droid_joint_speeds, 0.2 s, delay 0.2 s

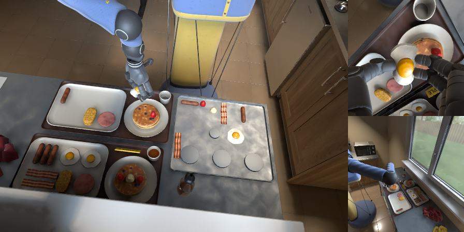R joints 99 62 -115 133 -74 -9 119, 522 -333 130, 1 2 -100, 76 65 2, 32, tips 0 -29 160, 15 26 161, -15 25 161. Torso joints 754. Base. Camera 1115 -228 938, -51 6 -86, -1 100 7

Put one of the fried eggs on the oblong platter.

[0.18, 0.43, -0.27, -0.17, 0.08, -0.01, -0.61, 0.89, 0.000, 0.000, 0.000, 0.000, 0.000, 0.000, 0.000, 0.000, 0.000, -0.008, 0.000, 0.000, 0.00]
